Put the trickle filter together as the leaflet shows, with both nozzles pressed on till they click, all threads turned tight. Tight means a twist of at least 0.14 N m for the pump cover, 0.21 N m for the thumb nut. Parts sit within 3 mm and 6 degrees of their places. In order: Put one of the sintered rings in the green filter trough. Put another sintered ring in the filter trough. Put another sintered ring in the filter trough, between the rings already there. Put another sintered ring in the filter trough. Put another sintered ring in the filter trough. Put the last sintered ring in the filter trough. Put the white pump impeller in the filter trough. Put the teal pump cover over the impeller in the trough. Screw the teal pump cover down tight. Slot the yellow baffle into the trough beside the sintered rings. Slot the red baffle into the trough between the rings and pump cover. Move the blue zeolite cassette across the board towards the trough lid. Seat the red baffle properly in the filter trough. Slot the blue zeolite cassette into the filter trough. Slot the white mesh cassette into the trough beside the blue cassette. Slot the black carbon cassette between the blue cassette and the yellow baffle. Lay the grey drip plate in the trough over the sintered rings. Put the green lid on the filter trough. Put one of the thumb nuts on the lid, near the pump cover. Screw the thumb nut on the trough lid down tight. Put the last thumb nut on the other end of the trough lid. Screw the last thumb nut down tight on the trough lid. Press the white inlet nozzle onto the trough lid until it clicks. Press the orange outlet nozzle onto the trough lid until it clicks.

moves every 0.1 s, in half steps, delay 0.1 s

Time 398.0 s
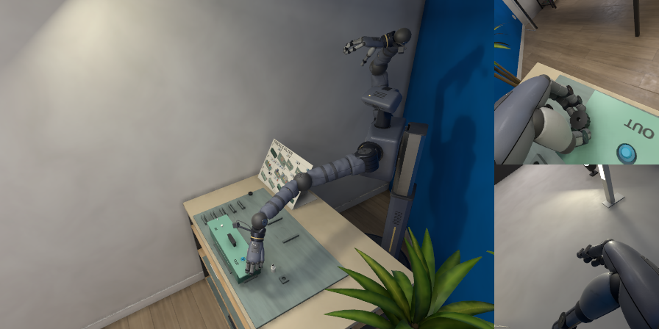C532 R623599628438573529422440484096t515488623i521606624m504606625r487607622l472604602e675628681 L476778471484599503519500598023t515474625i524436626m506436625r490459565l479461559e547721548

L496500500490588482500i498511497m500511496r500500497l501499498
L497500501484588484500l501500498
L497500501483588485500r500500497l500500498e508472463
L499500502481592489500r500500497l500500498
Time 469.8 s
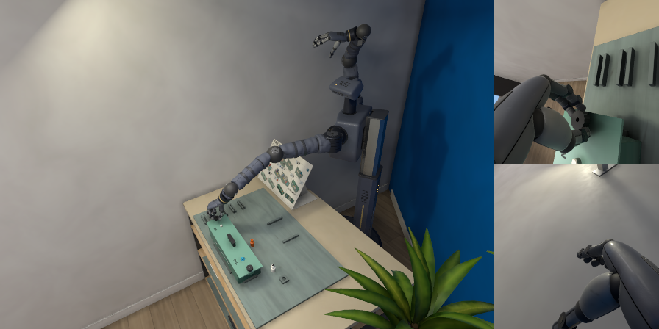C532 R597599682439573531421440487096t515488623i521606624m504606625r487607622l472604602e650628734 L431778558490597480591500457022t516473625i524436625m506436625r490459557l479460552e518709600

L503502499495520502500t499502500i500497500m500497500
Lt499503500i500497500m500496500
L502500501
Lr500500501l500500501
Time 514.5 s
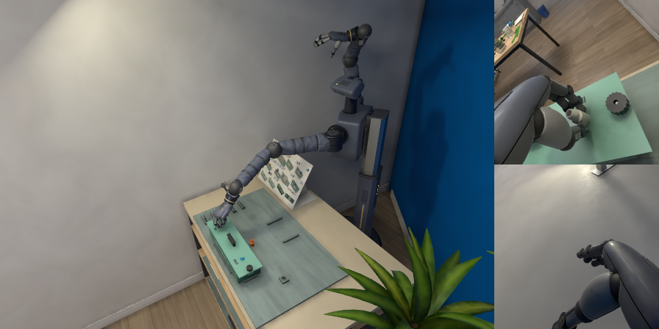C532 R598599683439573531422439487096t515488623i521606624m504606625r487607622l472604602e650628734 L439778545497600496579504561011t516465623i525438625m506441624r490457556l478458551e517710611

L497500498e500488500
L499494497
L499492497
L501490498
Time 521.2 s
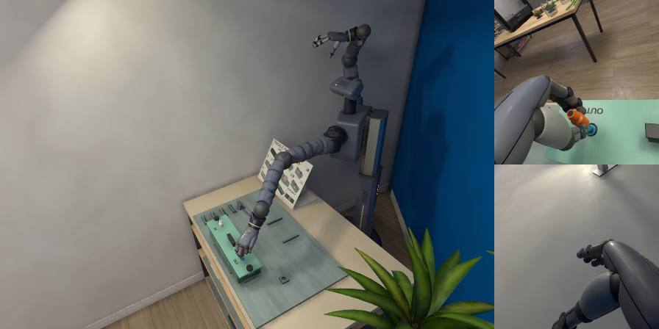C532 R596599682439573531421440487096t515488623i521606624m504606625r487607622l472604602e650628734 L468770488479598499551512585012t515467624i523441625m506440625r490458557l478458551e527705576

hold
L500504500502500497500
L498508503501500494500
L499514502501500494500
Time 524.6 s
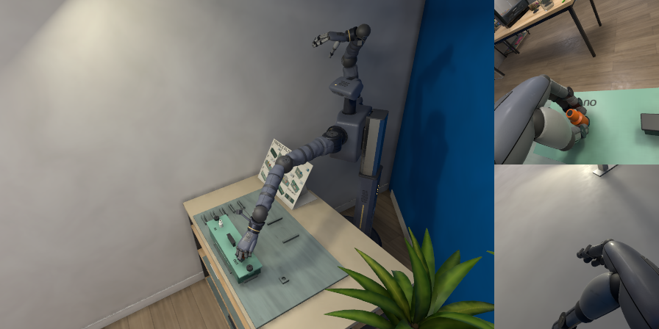C532 R596599682439573531421440486096t515488623i521606624m504606625r487607622l472604602e650628734 L468778488483599500552509585012t515468624i524441625m505440625r490457556l478458551e528710574

L500494500t500502500i500497500m500497500
L500496500t500503500i500496500m500496500
Lt500505500i500494500m500494500r500501502l500501502
L502484501m501496500r500502506l500500503
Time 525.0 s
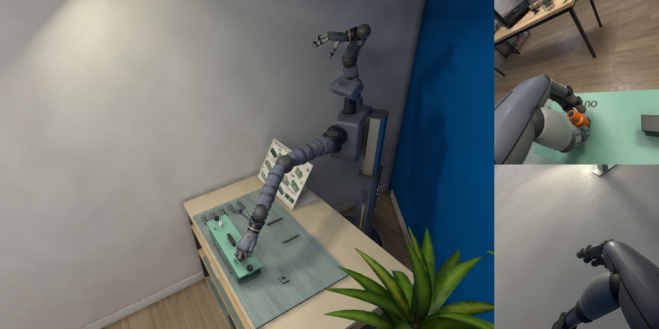C532 R596599682439573531421440487096t515488623i521606624m504606625r487607622l472604602e650628734 L468777488482598500552509585022t515472624i524436625m505435625r490458556l478459552e528710574

L502466501t500502500m501497500r500502506l500501504
L499460502r500502504l501503504
L502462501i500499500r500501503l501502504
L507458504l501501503
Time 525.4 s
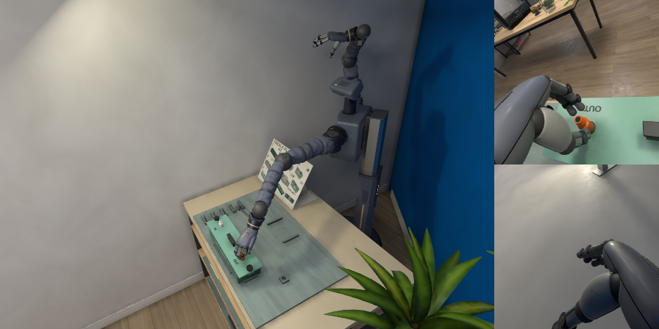C532 R596599683439573531421440487096t515488623i521606624m504606625r487607622l472604602e650628734 L468770488482598500552509585027t515474624i524433625m506432625r490460562l478461556e528707575

L516452509t500504500i500496500m500496500r500500502e491454520
L533438518t500512500i500488500m500488500r500500502l500500502
L553426527t500516500i500484500m500484500
L562420532r500499501
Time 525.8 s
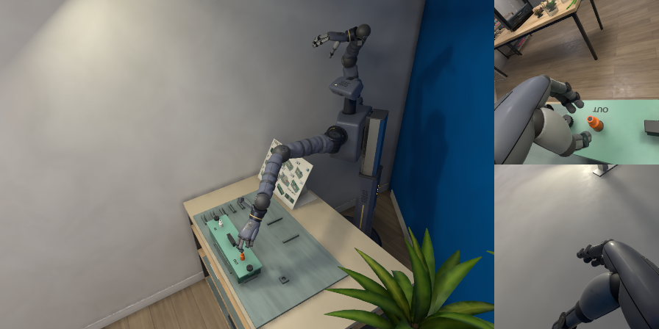C532 R596599682439573531421440487096t515488623i521606624m504606625r487607622l472604602e650628734 L474757491482598500552509585048t515484625i524422625m506421626r490460565l478461559e525693583

L560426531
L547444526m500499500
L533464518e503462524
L517484507
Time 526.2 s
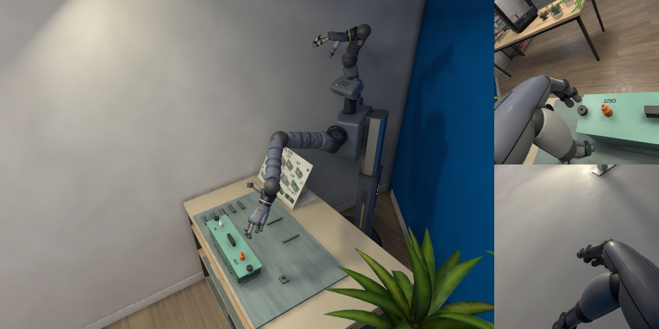C532 R597599683439573531421440487096t515488623i521606624m504606625r487607622l472604602e650628734 L485744497482598500552510585060t515491624i524416625m506416625r490460566l478461560e525681591

hold
hold
L500500500
hold
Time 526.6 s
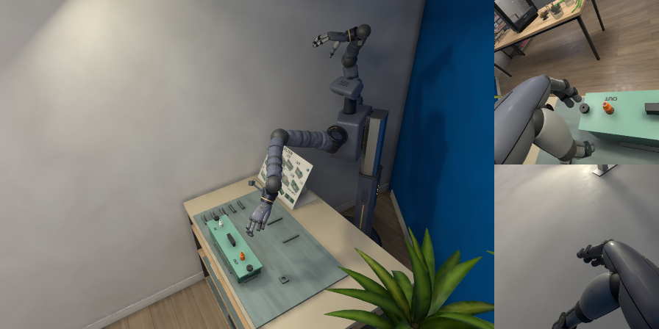C532 R596599682439573531421440487096t515488623i521606624m504606625r487607622l472604602e650628734 L485744497482598500552509585060t515491624i524416625m506416625r490460566l478461560e525680592

hold
hold
hold
hold
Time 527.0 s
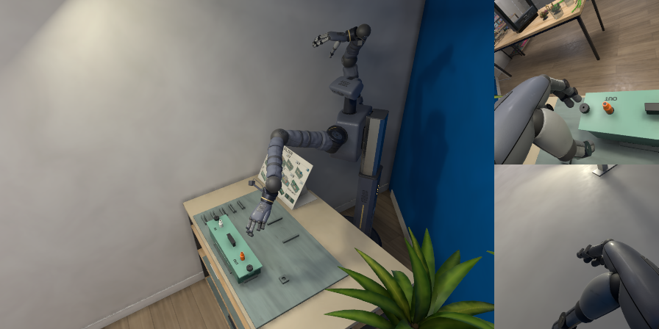C532 R596599683439573531421440487096t515488623i521606624m504606625r487607622l472604602e650628734 L485744497482598500552509585060t515491624i524416625m506416625r490460566l478461560e525680592

hold
hold
hold
hold
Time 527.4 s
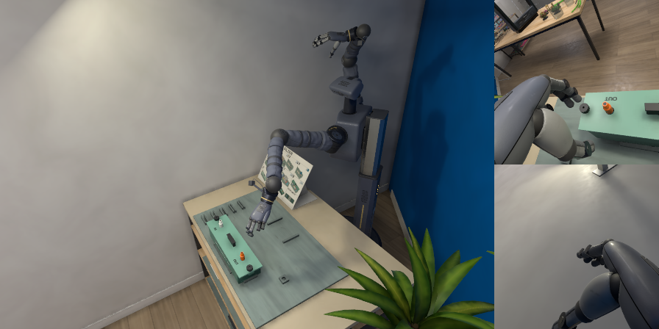C532 R596599682439573531421440487096t515488623i521606624m504606625r487607622l472604602e650628734 L485744497482598500552509585060t515491624i524416625m506416625r490460566l478461560e525680592

done
